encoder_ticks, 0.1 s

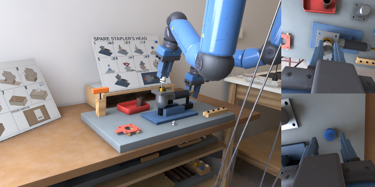R joints -9 8 83 -2 -79 10, 522 -156 80, 19 0 -98, -2 -100 0, 50. L joints -22 0 117 -6 -100 19, 463 86 225, 31 -1 -95, -2 -100 0, 23. Torso joints 845. Base. Camera -310 746 419, 79 -56 -27, -57 -82 2
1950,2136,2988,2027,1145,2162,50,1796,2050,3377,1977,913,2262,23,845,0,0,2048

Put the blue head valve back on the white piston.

1956,2139,2967,2025,1166,2158,50,1796,2040,3355,1977,945,2265,0,845,0,0,2048
